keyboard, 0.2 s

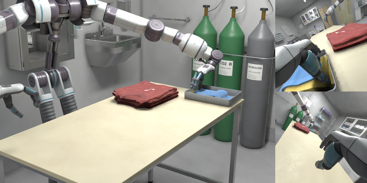R -488 580 1642, 44 87 23, 77 -50 41, 60, tips 21 18 153, 30 98 155, 6 98 155. L 379 708 2410, -29 93 -21, 47 33 82, 112, tips 22 9 153, 30 -124 155, 6 -124 155. Base. Camera 764, 0 29 96, 100 0 0

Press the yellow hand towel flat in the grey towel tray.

L> r4 x1 thumb 0 -1 0
